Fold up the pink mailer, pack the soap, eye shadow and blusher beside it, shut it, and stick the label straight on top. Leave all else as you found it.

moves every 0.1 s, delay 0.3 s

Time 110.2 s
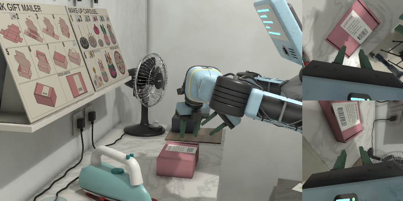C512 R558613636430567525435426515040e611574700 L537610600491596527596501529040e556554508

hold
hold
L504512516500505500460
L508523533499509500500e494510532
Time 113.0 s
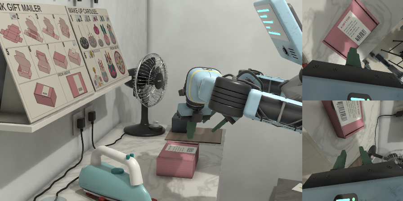C512 R560610639436573526429432517040e612573700 L537610600491596528596501529000e555554509

hold
L500500501500500500500
L500500500500500500540
L499500500500500500540
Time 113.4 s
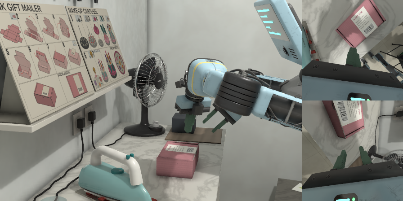C512 R560611639437573526429432517040e612573700 L535602588488596527592501538000e558551498

L499500500500500500540
L500500500500500500537
hold
hold
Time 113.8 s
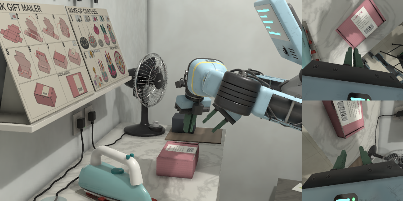C512 R560611639437573526429432517040e612573700 L535602588488596527592501538013e557551499

hold
hold
hold
hold
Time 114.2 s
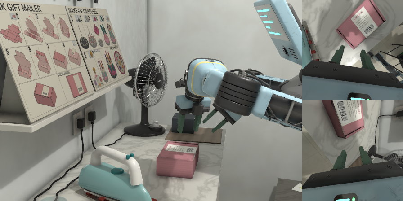C512 R560611639437573526429432517040e612573700 L535602588488596527592501538050e558551499

hold
hold
hold
hold
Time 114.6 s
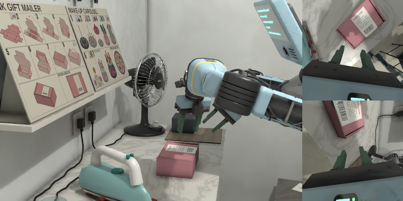C512 R560611639437573526429432517040e612573700 L535602588488596527592501538050e558551499

hold
hold
hold
hold
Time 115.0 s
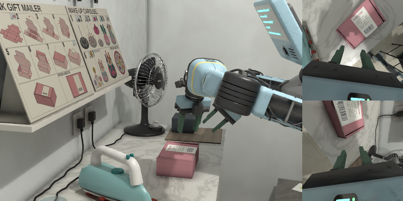C512 R560611639437573526429432517040e612573700 L534602588488596527592501538050e558551499

done
